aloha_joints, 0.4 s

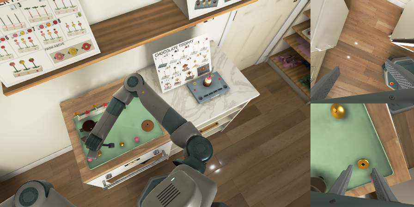R joints 92 23 -106 113 -109 70 72, 575 -23 916, 24 10 -97, -38 93 0, 54. L joints 99 -7 90 92 81 91 95, 559 555 1071, 0 0 -100, 0 -100 0, 128. Torso joints 735. Base. Camera 119 8 2063, 25 -38 -89, -85 -52 -2
[1.736, -0.116, 1.567, 1.601, 1.409, 1.588, 1.655, 1.00, 1.602, 0.394, -1.843, 1.964, -1.902, 1.229, 1.264, 0.42, 0.735, 0.000, 0.000, 0.000]

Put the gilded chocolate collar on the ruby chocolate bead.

[1.736, -0.116, 1.567, 1.601, 1.409, 1.588, 1.654, 1.00, 1.560, 0.387, -1.859, 1.947, -1.951, 1.213, 1.271, 0.42, 0.735, 0.000, 0.000, 0.000]
